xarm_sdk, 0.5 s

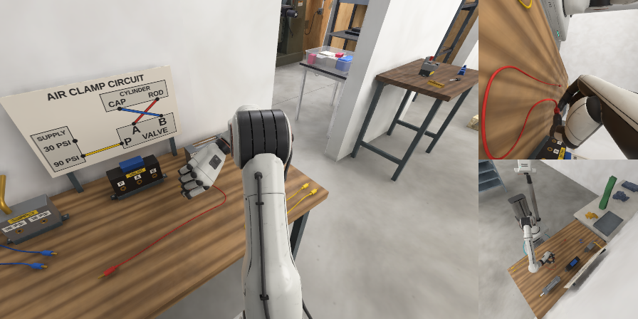R 603 -70 959, 52 61 -60, -76 65 2, 0, tips 24 51 155, 26 81 157, 9 64 89, -15 61 80, -31 60 73. Base. Camera 12 105 1558, 63 -45 -63, -58 -81 0
arm.set_servo_cartesian([602.8, -69.8, 959.3, 178.5, 53.1, -132.1])
arm.set_gripper_position(0)
arm.move_thumb(24.3, 50.8, 154.5)
arm.move_index(25.7, 80.6, 156.8)
arm.move_middle(9.2, 63.6, 88.8)
arm.move_ring(-14.5, 60.7, 79.7)
arm.move_little(-31.3, 59.7, 72.6)
base.move(0.0, 0.0, 0.0)

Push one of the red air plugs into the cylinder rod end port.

arm.set_servo_cartesian([636.8, -189.0, 961.5, 179.3, 52.8, -153.7])
arm.move_thumb(25.4, 58.0, 151.4)
arm.move_index(26.9, 74.2, 153.8)
arm.move_middle(9.2, 63.7, 89.1)
arm.move_ring(-14.8, 61.1, 79.2)
arm.move_little(-30.7, 59.6, 72.7)
base.move(0.1, 0.0, 0.0)
